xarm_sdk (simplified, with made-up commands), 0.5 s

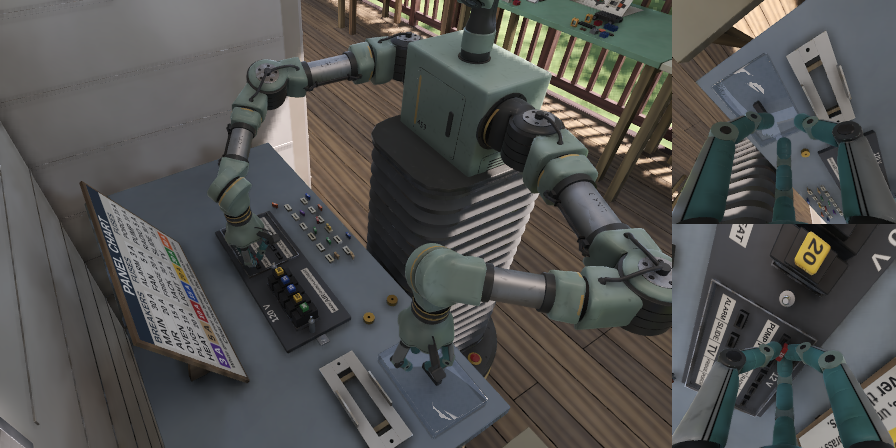R 558 -74 47, -10 -1 -99, 99 7 -10, 3, tips 0 -11 146, 6 5 145, -7 5 144. L 403 398 160, 0 0 -100, 100 7 0, 27, tips 0 22 147, 19 -11 147, -19 -11 147. Base. Camera 726 704 901, -33 -64 -69, -89 46 -1
right.set_servo_cartesian([558.1, -73.8, 46.9, -174.1, 0.1, 94.0])
right.set_gripper_position(16)
right.move_thumb(0.0, -11.4, 146.0)
right.move_index(6.1, 5.1, 144.6)
right.move_middle(-6.9, 5.2, 144.4)
left.set_servo_cartesian([403.3, 398.0, 159.9, 179.8, 0.1, 94.1])
left.set_gripper_position(164)
left.move_thumb(0.0, 21.9, 146.5)
left.move_index(19.1, -10.5, 147.0)
left.move_middle(-18.6, -10.6, 146.8)
base.move(0.0, 0.0, 0.0)

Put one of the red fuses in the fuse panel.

right.set_servo_cartesian([555.3, -74.4, 23.0, -174.1, 0.1, 94.0])
right.set_gripper_position(57)
right.move_thumb(0.0, 9.1, 133.8)
right.move_index(-14.9, -8.7, 128.0)
right.move_middle(14.3, -7.8, 128.7)
left.set_servo_cartesian([402.6, 397.9, 160.2, 179.8, 0.1, 94.1])
left.set_gripper_position(163)
left.move_thumb(0.0, 22.0, 146.5)
left.move_index(19.0, -10.5, 147.0)
left.move_middle(-18.5, -10.6, 146.9)
base.move(0.0, 0.1, 0.0)
